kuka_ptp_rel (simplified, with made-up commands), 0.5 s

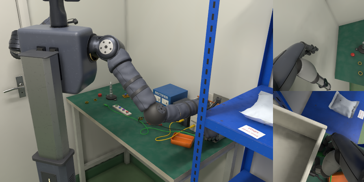R joints -26 40 35 81 37 -67 107, 297 -672 38, 56 18 -81, -49 -71 -50, 11, tips 17 29 106, 18 65 108, 6 44 73, -10 41 64, -22 40 58. L joints 59 45 -34 111 50 -100 40, 561 252 403, 0 0 -100, -100 0 0, 96, tips 15 12 123, 21 -106 124, 4 -106 125, -13 -107 122, -28 -104 102. Torso joints 873. Base. Camera -917 -641 785, 88 27 -39, 29 -96 0

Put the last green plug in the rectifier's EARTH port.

R: PTP_REL {A1 -12.93, A2 -1.62, A3 8.32, A4 23.58, A5 -6.96, A6 -13.55, A7 8.79}
R: GRIP(11.1)
R: SET_ring({ring_x 0.1, ring_y -1.2, ring_z 1.7})
R: SET_little({little_x 0.7, little_y -1.5, little_z 2.3})
L: PTP_REL {A1 0.10, A2 -0.07, A3 -0.03, A4 -0.09, A5 0.00, A6 -0.06, A7 -0.03}
